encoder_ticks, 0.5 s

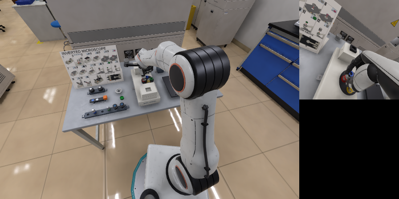R joints -26 23 99 -39 30 38, 681 268 831, 0 -1 -100, 100 8 0, 3, tips 10 50 176, 30 84 178, 10 64 99, -14 59 89, -31 58 80. Torso joints 377. Base. Camera 15 164 1434, 59 5 -80, 9 -100 0
1753,2308,3178,1608,2389,2477,3,10,50,176,30,84,178,10,64,99,-14,59,89,-31,58,80,377,0,0,2048

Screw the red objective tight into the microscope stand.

1753,2308,3178,1607,2391,2478,9,21,44,176,23,88,178,10,64,99,-14,59,89,-30,58,79,377,0,0,2048
